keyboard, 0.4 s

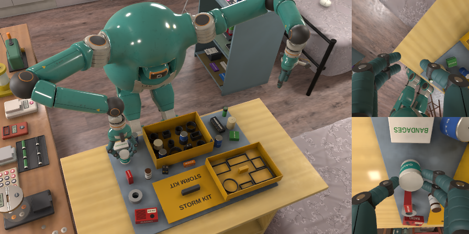R -173 1128 755, 8 98 -19, 92 0 39, 35, tips 0 -26 145, 12 26 146, -12 26 147. L 472 964 1020, 0 100 0, -47 0 -88, 32, tips 0 25 146, 12 -24 147, -12 -24 147. Base. Camera 1893, 2 76 64, 100 -3 0

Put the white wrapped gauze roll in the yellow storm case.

R> d27 r59 w4 q7 x15
